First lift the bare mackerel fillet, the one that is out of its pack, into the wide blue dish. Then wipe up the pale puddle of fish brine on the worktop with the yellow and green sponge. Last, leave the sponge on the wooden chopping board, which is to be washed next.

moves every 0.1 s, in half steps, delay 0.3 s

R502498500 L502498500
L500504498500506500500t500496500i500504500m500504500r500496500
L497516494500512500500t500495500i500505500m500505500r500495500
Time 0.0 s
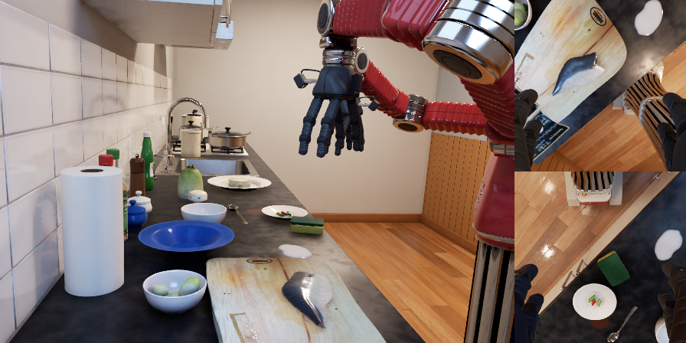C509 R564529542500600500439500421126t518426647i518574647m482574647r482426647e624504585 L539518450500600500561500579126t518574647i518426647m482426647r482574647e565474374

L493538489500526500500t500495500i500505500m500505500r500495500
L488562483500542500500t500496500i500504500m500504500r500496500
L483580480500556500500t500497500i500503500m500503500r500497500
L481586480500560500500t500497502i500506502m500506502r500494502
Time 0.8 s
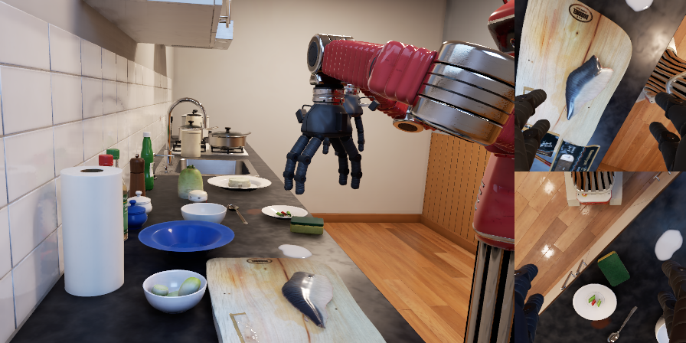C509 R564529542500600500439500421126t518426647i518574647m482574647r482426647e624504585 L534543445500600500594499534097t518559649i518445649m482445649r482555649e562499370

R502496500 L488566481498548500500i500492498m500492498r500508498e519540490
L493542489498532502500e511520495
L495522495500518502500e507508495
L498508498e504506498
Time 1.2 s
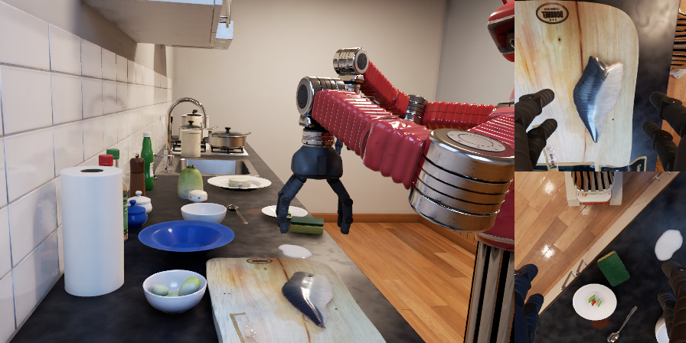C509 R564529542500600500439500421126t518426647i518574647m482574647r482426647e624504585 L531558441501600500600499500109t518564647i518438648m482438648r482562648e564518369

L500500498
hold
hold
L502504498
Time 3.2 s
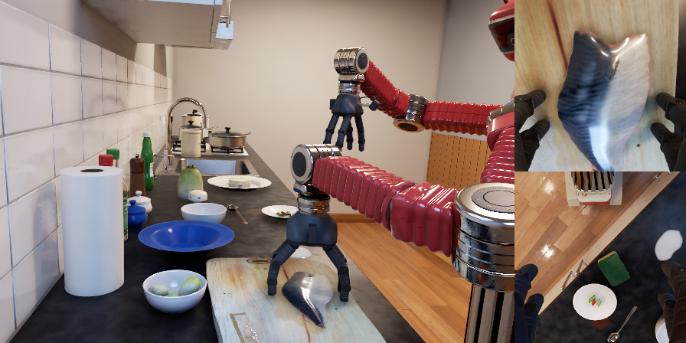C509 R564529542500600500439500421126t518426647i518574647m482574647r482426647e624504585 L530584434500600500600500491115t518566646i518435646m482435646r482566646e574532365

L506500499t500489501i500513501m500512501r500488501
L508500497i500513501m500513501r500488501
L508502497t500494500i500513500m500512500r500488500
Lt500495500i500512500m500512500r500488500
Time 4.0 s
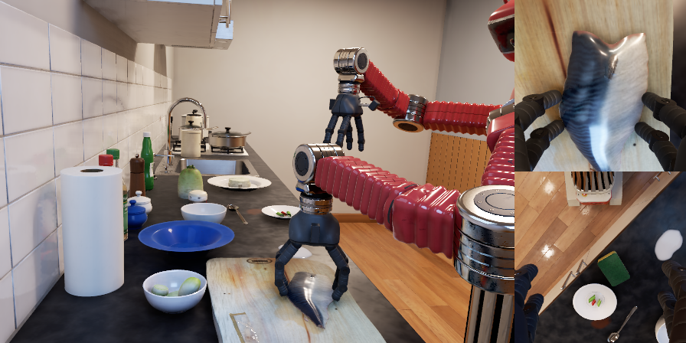C509 R564529542500600500439500421126t518426647i518574647m482574647r482426647e624504585 L531583434500600500600500491080t518550647i518453646m482454647r482545646e575533365

L508504499t500491500i500512500m500511500r500495500
L508504497t500489500m500506500r500495500
L510504497t500500499r500495500
L510504497i500500499
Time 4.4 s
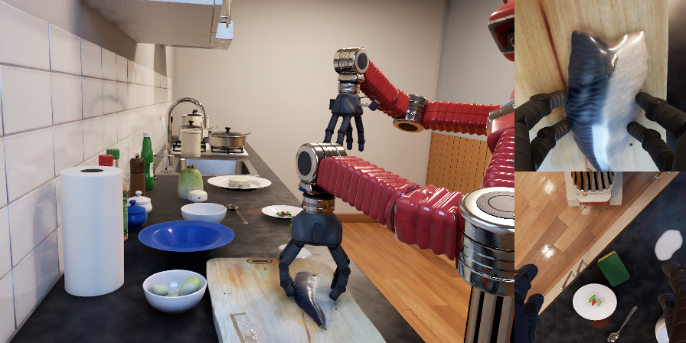C509 R564529542500600500439500421126t518426647i518574647m482574647r482426647e624504585 L532583434499600500600501491066t518542647i518460647m482461647r482538646e575534365

L510504499r500495500
L510504499t500499500m500505499r500495500
L510504499t500499500i500501500m500509499
L510504497t500498500i500503500m500503499r500498500
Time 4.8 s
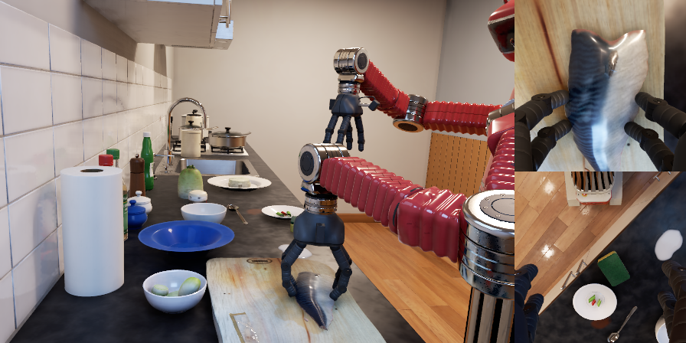C509 R564529542500600500439500421126t518426647i518574647m482574647r482426647e624504585 L533583434499600500600501491070t518544646i518458646m482459647r482535646e576534365

L510502497t500493500i500510500m500509499r500493499
Lt500489500i500517499m500515499r500488498
L506502499t500488499i500520498m500518498r500485497
Lt500489499i500520498m500518498r500484497
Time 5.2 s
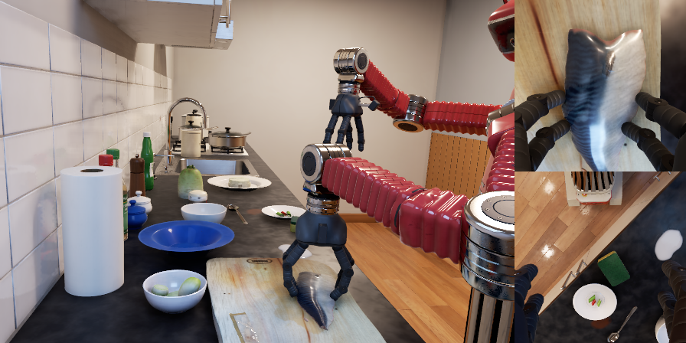C509 R564529542500600500439500421126t518426647i518574647m482574647r482426647e624504585 L534583434499600500600501491069t518541646i518456646m482459646r482531646e577535365

Lt500488498i500518497m500517497r500484496
Lt500488498i500516497m500516497r500485496
L502498498t500489498i500514497m500514497r500486496
L502486498t500490499m500512498r500487498
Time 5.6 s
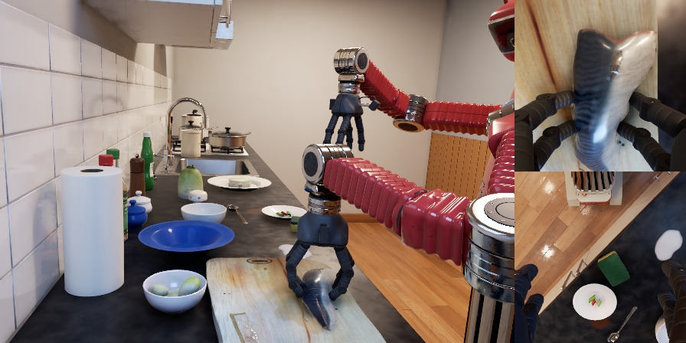C509 R564529542500600500439500421126t518426647i518574647m482574647r482426647e624504585 L535584434500600500600500491049t518534646i518469646m482470646r482524645e577535364

L502468500t500494499i500507499m500507499r500491499e494488499
L504444500t500502501i500496502m500497502r500502502e489468493
L504430500i500496502e487466494
L504424500t500501501r500500501e483460496
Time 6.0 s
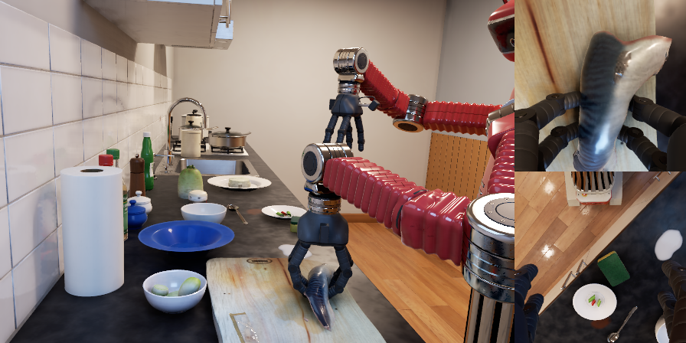C509 R564529542500600500439500421126t518426647i518574647m482574647r482426647e624504585 L535581434500600500600500491034t518527645i518476645m482477645r482517645e577534364

L497424506e476450499
L484426516500500500500e465436506
L474436521i500504499
L476454517
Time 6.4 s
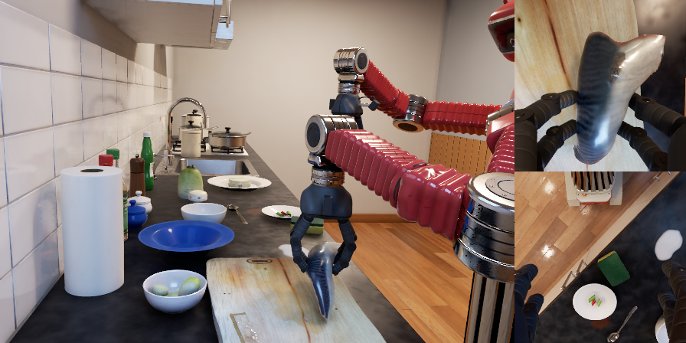C509 R564529542500600500439500421126t518426647i518574647m482574647r482426647e624504585 L535567434500600500600500491047t518532647i518469647m482469647r482524648e573526364

L483474512
L493486505
hold
hold
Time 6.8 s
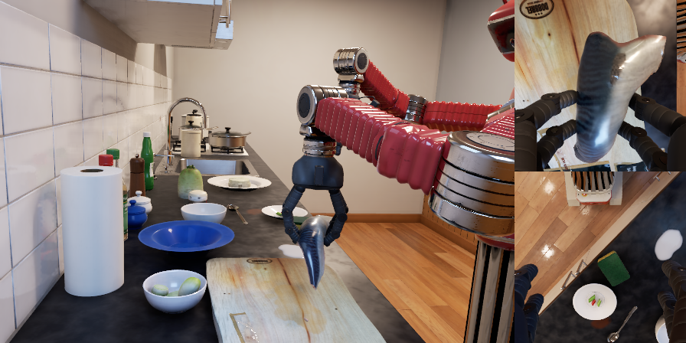C509 R564529542500600500439500421126t518426647i518574647m482574647r482426647e624504585 L530557438500600500600500491047t518532647i518469647m482469647r482524648e567515366

hold
hold
hold
L502496498
